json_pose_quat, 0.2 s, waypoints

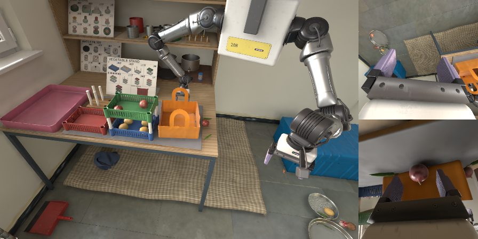R 73 -360 66, 53 23 -81, -39 92 0, 76. L 550 302 340, 0 0 -100, 0 -100 0, 94. Base. Camera 1043 178 813, -67 -38 -63, -52 85 4
{"right": {"position": [0.073, -0.360, 0.066], "rotation": [0.298, -0.191, 0.933, 0.062], "gripper": 0.076}, "left": {"position": [0.550, 0.302, 0.340], "rotation": [0.000, -1.000, 0.000, 0.000], "gripper": 0.094}, "base": [0.000, 0.000, 0.000]}

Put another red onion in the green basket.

{"right": {"position": [0.087, -0.353, 0.043], "rotation": [0.296, -0.191, 0.934, 0.061]}, "left": {"position": [0.550, 0.301, 0.339]}}
